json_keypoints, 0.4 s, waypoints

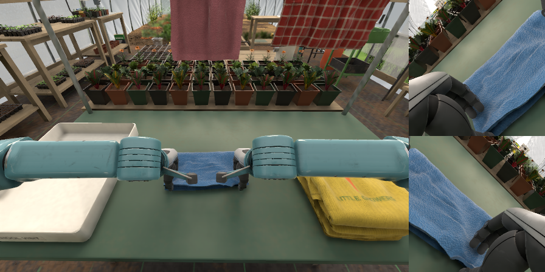R 508 -101 36, -2 0 -100, 100 0 -2, 34, tips 15 23 125, 21 71 126, 4 71 125. L 506 92 37, -1 0 -100, -100 0 1, 34, tips 15 -22 125, 21 -71 125, 4 -72 125. Base. Head 0 40. Camera 206 0 450, 77 0 -64, 0 -100 0
{"right": {"points": [509.9, -101.3, 155.9, 481.1, -101.2, 36.3, 534.9, -101.4, 35.5], "thumb": [15.0, 22.5, 124.6], "index": [21.3, 71.2, 125.5], "middle": [4.0, 71.4, 124.9]}, "left": {"points": [507.1, 92.2, 156.8, 479.0, 92.0, 37.0, 533.0, 92.2, 36.5], "thumb": [14.6, -22.5, 124.7], "index": [21.0, -71.3, 125.5], "middle": [3.7, -71.5, 125.3]}, "base": [0.0, 0.0, 0.000], "head": [0.000, 0.699]}

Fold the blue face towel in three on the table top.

{"right": {"points": [510.4, -100.6, 147.4, 481.3, -100.4, 28.0, 534.8, -100.7, 26.9], "thumb": [15.1, 22.3, 124.6], "index": [21.4, 71.5, 125.4], "middle": [4.0, 71.5, 124.8]}, "left": {"points": [508.1, 92.2, 148.0, 478.8, 92.2, 28.5, 532.9, 91.9, 27.5], "thumb": [14.7, -22.7, 124.5], "index": [21.0, -71.6, 125.5], "middle": [3.8, -71.2, 125.4]}}
